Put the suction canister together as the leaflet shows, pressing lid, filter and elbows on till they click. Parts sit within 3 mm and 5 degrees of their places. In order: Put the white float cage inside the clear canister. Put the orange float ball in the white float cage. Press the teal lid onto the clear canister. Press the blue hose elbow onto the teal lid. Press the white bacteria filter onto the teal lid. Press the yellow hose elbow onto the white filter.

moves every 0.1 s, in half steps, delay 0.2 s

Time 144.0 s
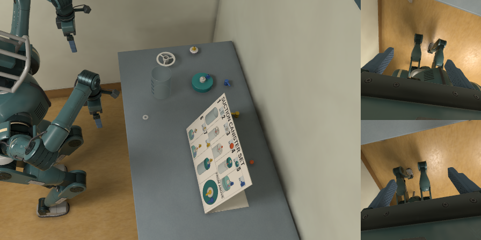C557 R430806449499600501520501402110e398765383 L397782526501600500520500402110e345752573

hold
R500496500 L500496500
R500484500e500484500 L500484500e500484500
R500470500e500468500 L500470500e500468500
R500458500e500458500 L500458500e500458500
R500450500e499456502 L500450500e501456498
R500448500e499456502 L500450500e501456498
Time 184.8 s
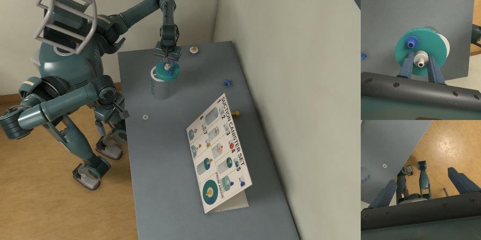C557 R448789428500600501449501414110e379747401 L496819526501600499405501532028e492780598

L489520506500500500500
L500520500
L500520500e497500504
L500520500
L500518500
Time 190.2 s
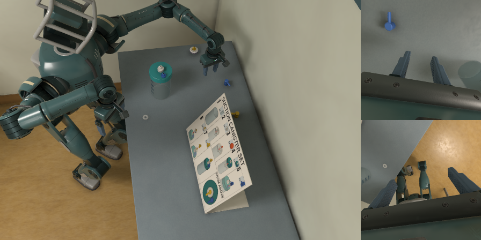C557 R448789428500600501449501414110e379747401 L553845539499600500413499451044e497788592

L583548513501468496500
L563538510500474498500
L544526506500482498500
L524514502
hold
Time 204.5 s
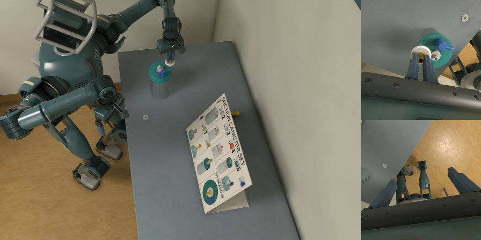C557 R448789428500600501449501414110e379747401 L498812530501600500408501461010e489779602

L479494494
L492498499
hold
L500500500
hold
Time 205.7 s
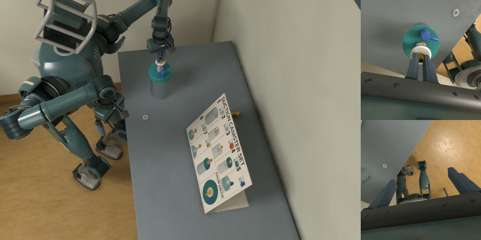C557 R448789428500600501449501414110e379747401 L489812529500600500408500460010e489778601

L500514500
L500514500
hold
L500502500
hold
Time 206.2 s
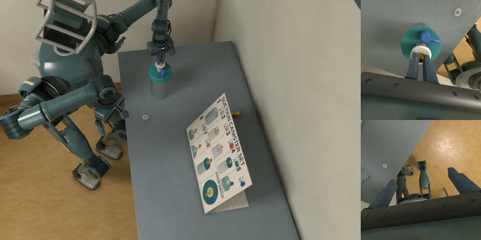C557 R448789428500600501449501414110e379747401 L489816529500600500408500460010e489780602

hold
L500510500
L500518500
L500524500
L500530500
L500532500
hold
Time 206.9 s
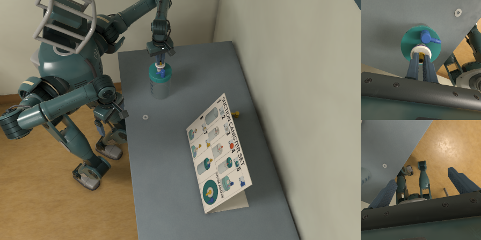C557 R447789428500600501449501414110e379747401 L489816529501600500408501460010e489780602

hold
L502520500
L502510500
L500502500
L500496500
L500494502
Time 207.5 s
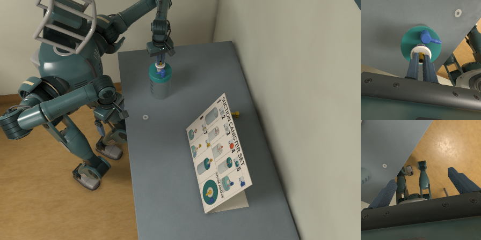C557 R448789428500600501449501414110e379747401 L489817529501600499408500460010e489780602

hold
hold
hold
hold
hold
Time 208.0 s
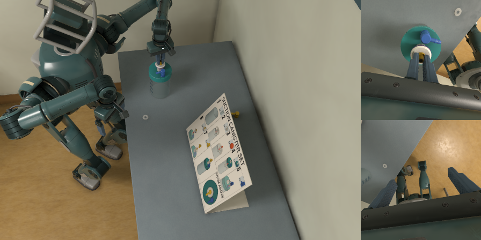C557 R448789428500600501449501414110e379747401 L489816529500600500408500460010e489780602

L500502500
L500504500500500500516
hold
hold
hold
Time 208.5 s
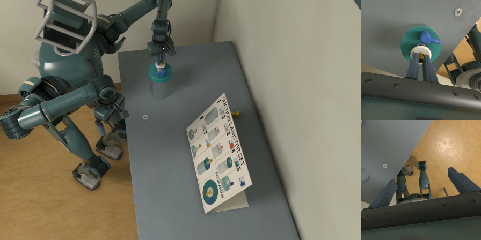C557 R448789428500600501449501414110e379747401 L489816529500600500408500460014e489780602

hold
hold
L500480498
L505462497500496500500e500480492
L529462487500474500500e504472480
L555472478502452500500
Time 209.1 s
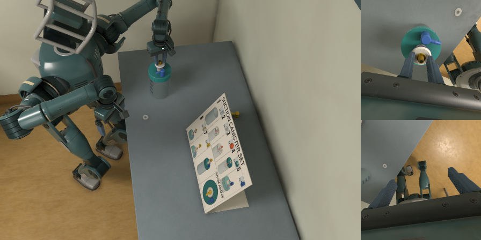C557 R448789428500600501449501414110e379747401 L489815529500600500408500460026e489780601

L557488476502452500500
L542498481500464498500
L522502492500480498500
hold
hold
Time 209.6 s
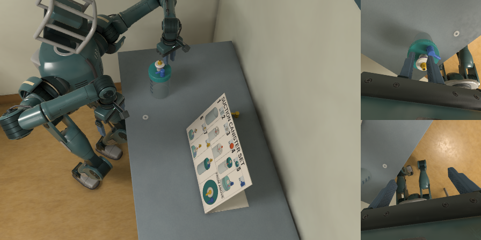C557 R448789428500600501449501414110e379747401 L500809524499600500426500433026e492775595

hold
B502498498
B507492494
B514484488
B521476482
B525471477
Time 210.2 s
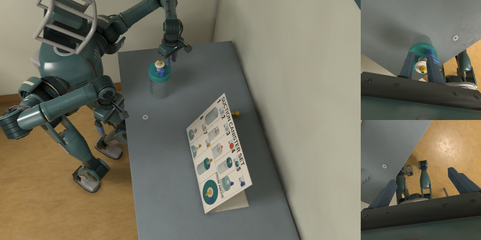C557 R448788427500600501449501414110e379747399 L501809522500600500427500431026e493775593

B527468475
B527469476
B525471478
L500500500 B520476481
B514483486
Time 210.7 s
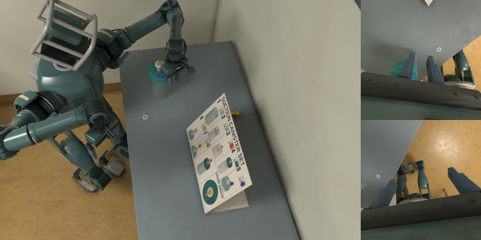C557 R443789402500600501442501419110e373747381 L505809492500600501422500437026e502775564

B508492493
B505496498
B509492498
B517484495
L500500494 B526476493
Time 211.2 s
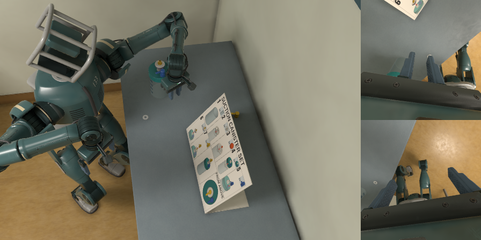C557 R441789389500600501438501421110e369747371 L506809477500600501419500441026e506774548

B531470492
B533469491
B532470491
B527475493
B519482495
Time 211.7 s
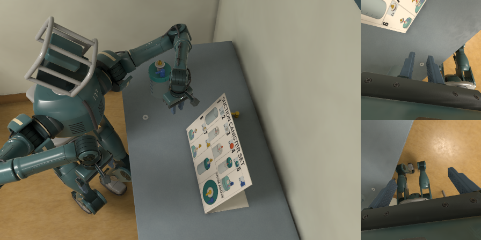C557 R441789370500600501436501423110e369747353 L508809456500600500418500443026e511775527

B510490497
hold
hold
hold
hold
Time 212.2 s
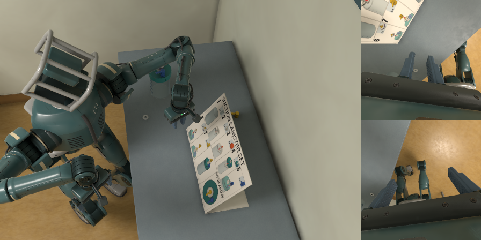C557 R441789356500600501435501424110e369747341 L510809441500600501417500444026e513774513

hold
hold
hold
L522494510500498500518
L546486520500494500500
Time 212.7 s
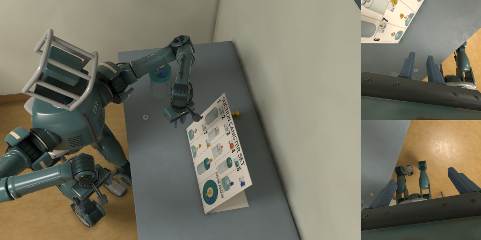C557 R441789357500600501435501424110e369747342 L510809442500600500417500444026e513775513

L570478531500490500500
L586472537500488500500
L592472539500488500500
L594472541500486498500
L596474543500486498500e494486502
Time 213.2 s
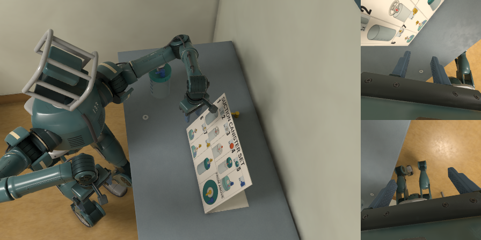C557 R441789357500600501435501424110e369747342 L526803448499600500421500438044e513776516

L596476545502486498500e494476496
L596478547502486498500e498480488
L596482549500486498500e498478484
L596492551500486498500e500482480
L593502555500486498500e506490476
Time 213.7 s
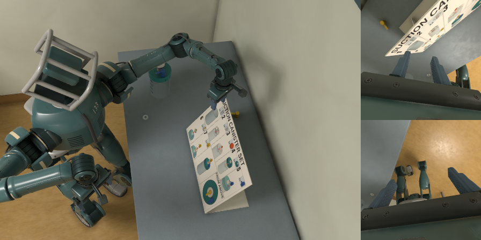C557 R441789357500600501435501424110e369747342 L549797459499600500429500430044e512773515

L585524557502486498500e510502478
L577542557502486498500
L563564553500486498500
L548580548500486498500
L534592546500486498500
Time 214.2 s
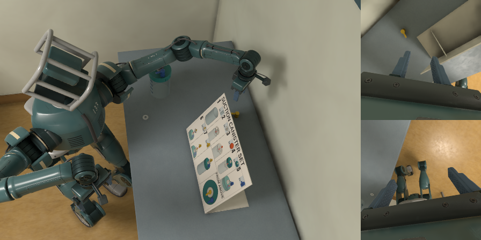C557 R441789357500600501435501424110e369747342 L574803474499600500440499420044e513772510

L524598540500488498500
L518602534500488498500
L512602530500486498500
L508602528500486500500
L506600528500486500500
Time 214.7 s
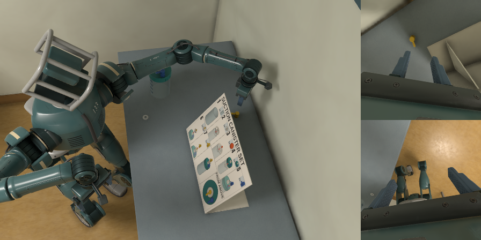C557 R441789357500600501435501424110e369747342 L582828485500600500450500413044e515783515

L504598524500488500500e498528512
L502590520500488500500e500522506
L502566516500490500500
L502544512
L500522504500498498500
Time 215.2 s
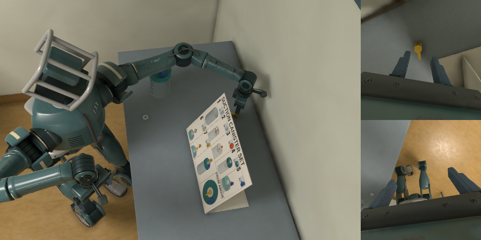C557 R441789357500600501435501424110e369747342 L583854492500600500461500408044e514792519

L500506500
hold
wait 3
L500500500
L500500502
hold
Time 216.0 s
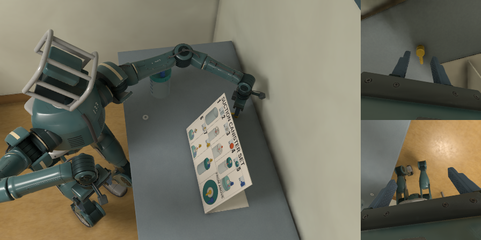C557 R441789357500600501435501424110e369747342 L584858493500600500463500407044e514794520

hold
hold
L500522502500498502493
L498540502500496502500
L498544500500496500500
L500534500
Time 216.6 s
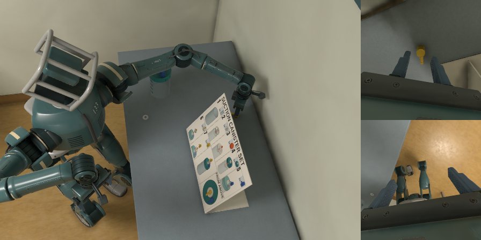C557 R441789357500600501435501424110e369747342 L584860493500600500463500407040e514794519

L500518502
hold
L500500500
L500500500500500500463
hold
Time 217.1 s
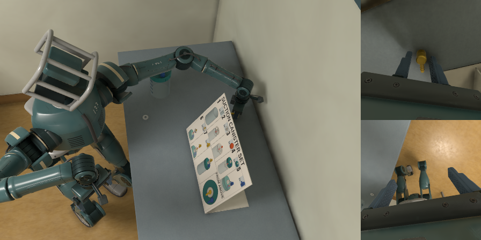C557 R441789357500600501435501424110e369747342 L583867493500600500465500406037e515797519

hold
L500500500
hold
hold
hold
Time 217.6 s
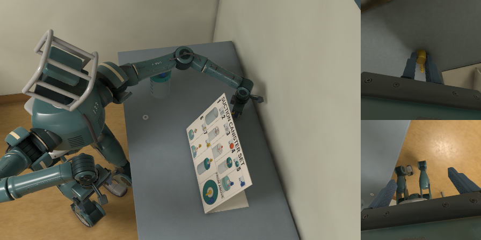C557 R441789357500600501435501424110e369747342 L583867493500600500465500406019e515797519

hold
L500484500
L500466500
L494440506500498500500
L490420512500496500500
L486414514500494500500e486470524
L486422514500494500500
